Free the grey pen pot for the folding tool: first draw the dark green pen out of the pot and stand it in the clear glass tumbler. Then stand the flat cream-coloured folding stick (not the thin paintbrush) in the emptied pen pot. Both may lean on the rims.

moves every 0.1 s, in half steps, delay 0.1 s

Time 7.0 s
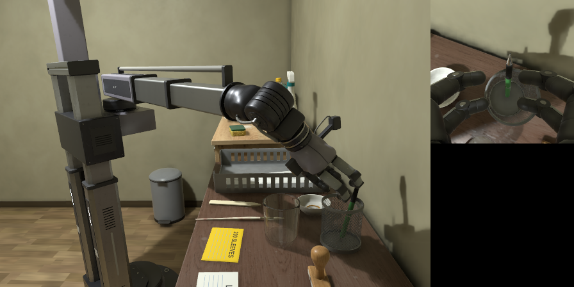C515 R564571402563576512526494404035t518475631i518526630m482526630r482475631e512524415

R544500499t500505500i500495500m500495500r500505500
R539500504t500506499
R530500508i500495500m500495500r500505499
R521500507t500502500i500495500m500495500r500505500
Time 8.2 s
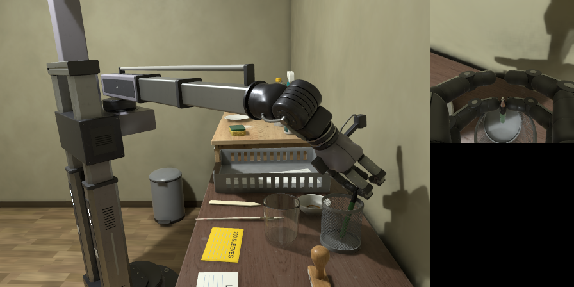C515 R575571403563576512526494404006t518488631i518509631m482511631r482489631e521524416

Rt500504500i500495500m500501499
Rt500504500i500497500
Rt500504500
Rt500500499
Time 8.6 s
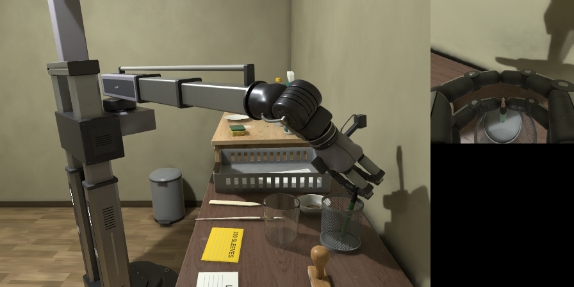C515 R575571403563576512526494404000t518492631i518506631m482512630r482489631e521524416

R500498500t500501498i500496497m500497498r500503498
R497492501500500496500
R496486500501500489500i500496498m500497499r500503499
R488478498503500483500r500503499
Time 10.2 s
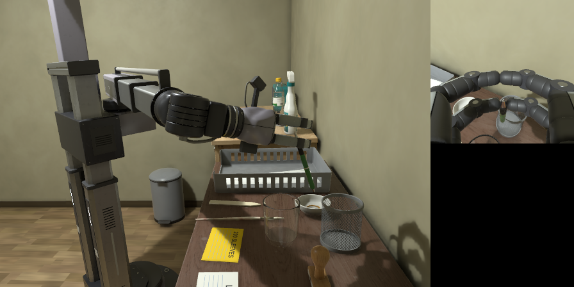C515 R538540404591526533537487408000t518491630i518504630m482512630r482490630e472524407

R431504517496482503500
R448504512497486501500
R468504508497490501500
R485502503
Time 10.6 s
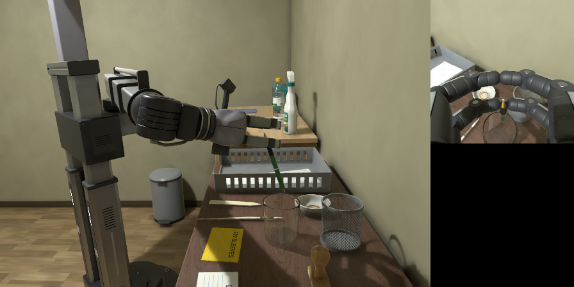C515 R526541407587528541547485413000t518491630i518504630m482512630r482490630e463524405

hold
hold
hold
hold
hold
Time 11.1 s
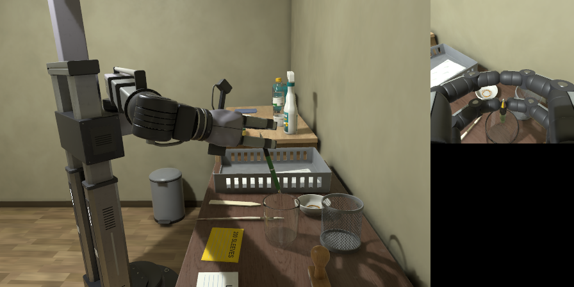C515 R525541407586528542547485413000t518491630i518504630m482512630r482490630e463524405

R507514504497500505500
R517528507493500512500
R526542510492500518500
R531552510489500524500
R536560513486500529500
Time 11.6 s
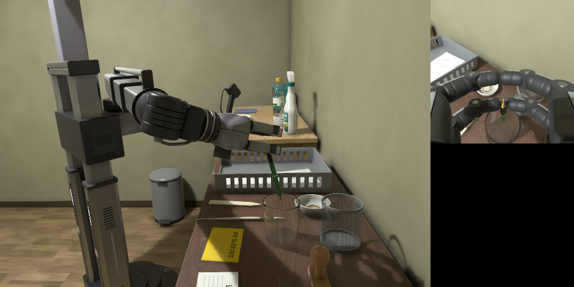C515 R529548409583539540549486414000t518491630i518504630m482512630r482490630e470524408

R538562519484500532500
R535560520484500532500
R531552518486500529500
R525540512489500524500
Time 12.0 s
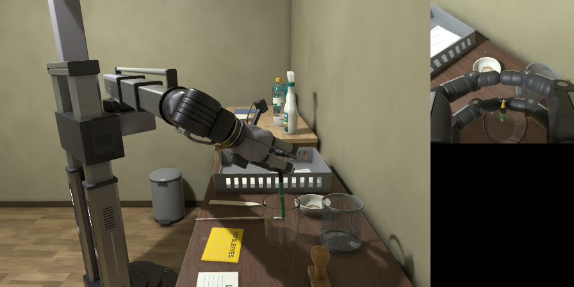C515 R537562413571561535552487416000t518491630i518504630m482512630r482490630e483524414

R519530511492500518500i500498499
R514522508492500514500t500497500i500503500m500501500r500498500
R512516507494500510500t500489501i500513501m500508500r500491500
R507508504t500485501i500519501m500512501r500486501
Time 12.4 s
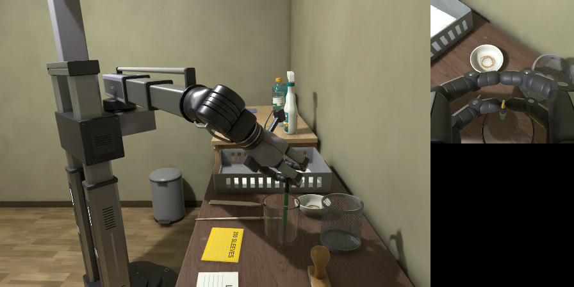C515 R541568415563572531554489416001t518490630i518506630m482512630r482489630e490524418

Rt500488502i500517501m500511501
R500500500499500502500t500493501i500510500m500507500
Rt500498500r500497500
hold
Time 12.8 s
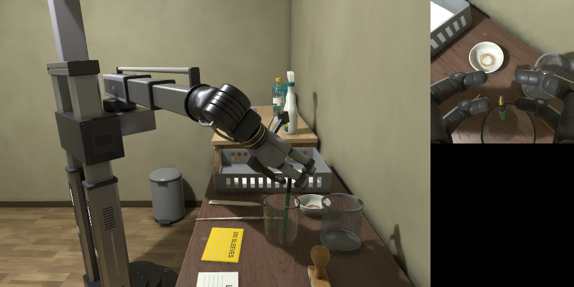C515 R541569415561573530554489416033t518475632i518524631m482524631r482476631e491524418

Rt500500499
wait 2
R516500513498502499500
R533502527497502498500
R547502542495502497500
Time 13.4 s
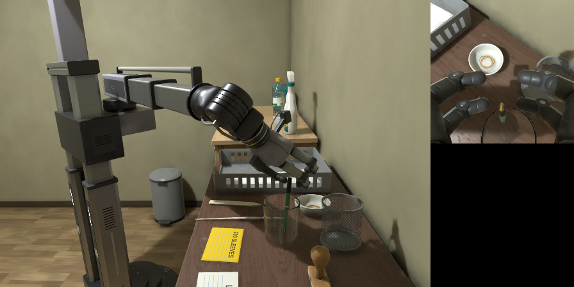C515 R545569418562573529553488416034t518475631i518525631m482525630r482475631e494524422

R559502551494506499500
R565504564493510501500
R556508568494516506500
R521520565497528517500
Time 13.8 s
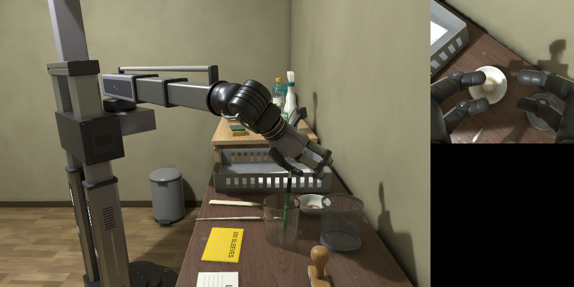C515 R557570431563575521547485413034t518475631i518525631m482525630r482475631e504524438

R483532559502540529500
R450536545511546534500
R431534530515546534500
R419532521518546533500
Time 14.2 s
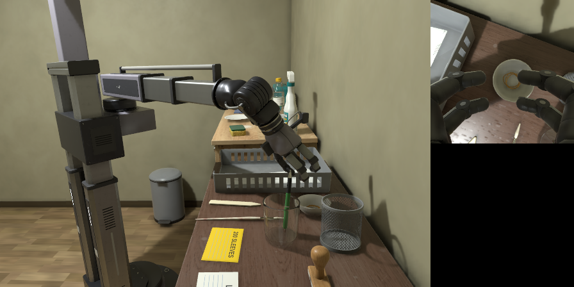C515 R548578440548587508519498402034t518475631i518525631m482525630r482475631e503524455

R415528521520546534500
R411526519515544538500
R415524517511538543500
R429518516502526542500
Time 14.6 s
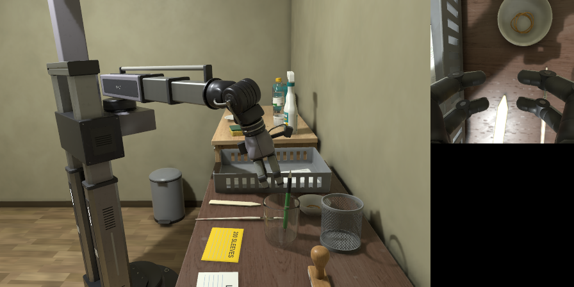C515 R528584445524597506484510402034t518475631i518525631m482525630r482475631e498524461

R450512511495512538500
R466506508492506530500
R476504505493502521500
R487500502496500511500
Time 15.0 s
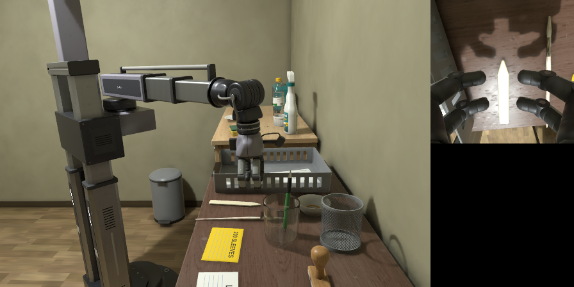C515 R519586446502600500477501403034t518475631i518525631m482525630r482475631e501524465

R497500501
hold
hold
hold
R500510500e501510498
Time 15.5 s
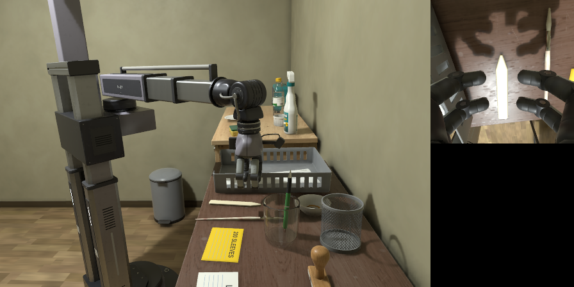C515 R518586446500600500477500403034t518475631i518525631m482525630r482475631e502524466

R500526500e501526498
R500542500e501538498
R500552500e501544498
R500554500e501544498
